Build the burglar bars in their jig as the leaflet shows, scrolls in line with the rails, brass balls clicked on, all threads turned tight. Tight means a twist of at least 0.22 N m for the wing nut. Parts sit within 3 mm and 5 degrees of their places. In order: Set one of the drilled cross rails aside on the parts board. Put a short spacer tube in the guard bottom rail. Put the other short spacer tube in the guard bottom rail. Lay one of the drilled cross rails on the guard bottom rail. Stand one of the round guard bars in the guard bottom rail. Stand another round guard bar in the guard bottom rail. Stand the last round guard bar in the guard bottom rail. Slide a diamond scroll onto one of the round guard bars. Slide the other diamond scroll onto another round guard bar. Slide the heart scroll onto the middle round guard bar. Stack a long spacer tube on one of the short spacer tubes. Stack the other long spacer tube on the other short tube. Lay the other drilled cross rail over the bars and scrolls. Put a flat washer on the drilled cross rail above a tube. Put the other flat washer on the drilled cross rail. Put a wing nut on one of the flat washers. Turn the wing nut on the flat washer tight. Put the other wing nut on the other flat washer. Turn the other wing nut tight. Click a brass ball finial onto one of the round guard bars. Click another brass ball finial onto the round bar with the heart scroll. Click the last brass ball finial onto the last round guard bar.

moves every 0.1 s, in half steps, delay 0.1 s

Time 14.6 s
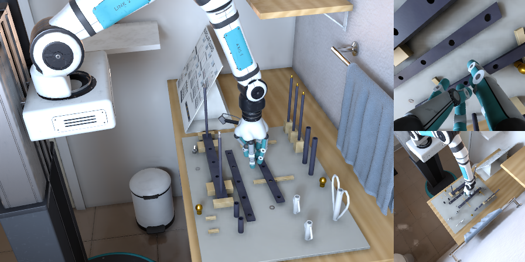C534 R533709521500600500598500517034t500523632i528496656m515522655r487523656l472498655e490554507

Rt500492506i492499479m497495479r502495479l508498480
Rt500481513i495498462m501500463r499498463l506496462
Rt500485510i504496461m505505461r495504459l496494462
Ri509495474m502505472r496507470
Rt500491506m502506489
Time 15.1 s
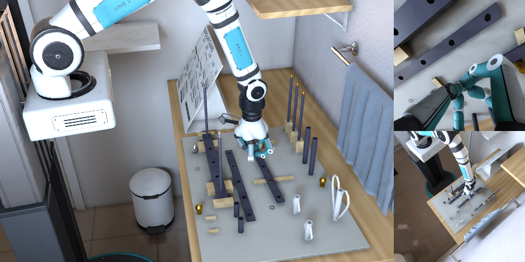C534 R533709521500600500598500517019t500507643i520494614m514518614r487518613l479494614e490554507

Rt500493503m502504497l495498497
Ri503499497m502503497r499501499l497499497
R488494498i502500497l498499497
R466484501500502500500
R440478506500504500500
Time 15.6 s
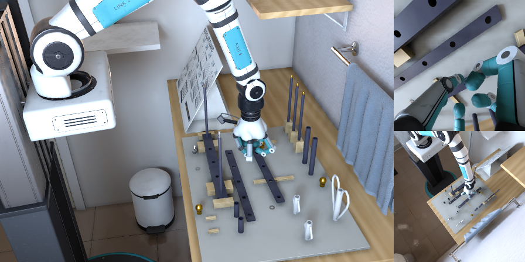C534 R530707521500600500599500517020t500500646i526492609m516522608r484522609l474492609e488552508

R414480506500504500500
R398486507500504500500
R394492507
R394502507502502500500
R398516505
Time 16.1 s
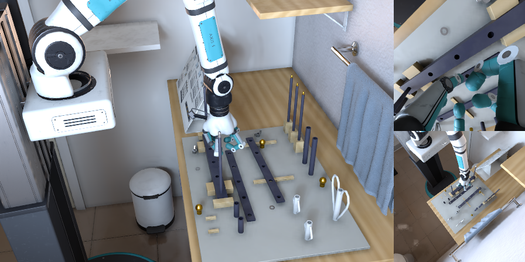C534 R503705524501600500599499514020t500500646i526492609m516522608r484522609l474492609e481543514

R412528504500502502500
R440538502500502502500
R468534499500502500500
R488518498
hold
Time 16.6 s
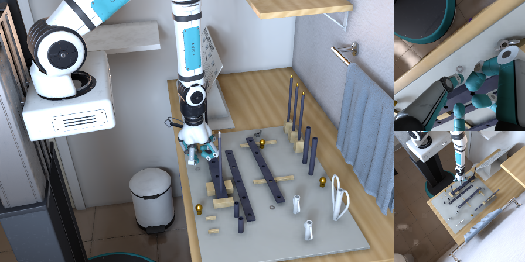C534 R489713525500600500599500512020t500500646i526492609m516522608r484522609l474492609e481549520

hold
hold
hold
R500512500
R500526500
R500528500
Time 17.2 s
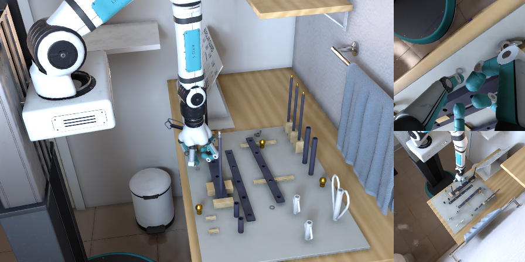C534 R490717525500600500599500512020t500500646i526492609m516522608r484522609l474492609e482551521

R500522500
R498512498
R498502500t500500501
R490502504t500499501
R480502511
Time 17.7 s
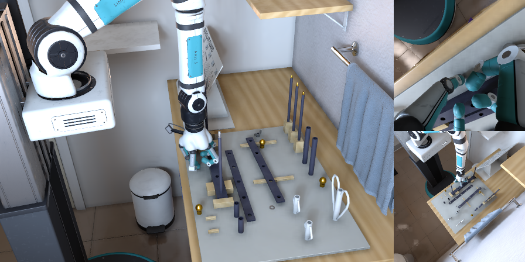C534 R489719526500600500599500512022t500504644i526492609m516522608r484522609l474492609e483554522

R474500515t500495503
R472500517
R472500517t500493504
R474500515t500493504
R484500508t500492504
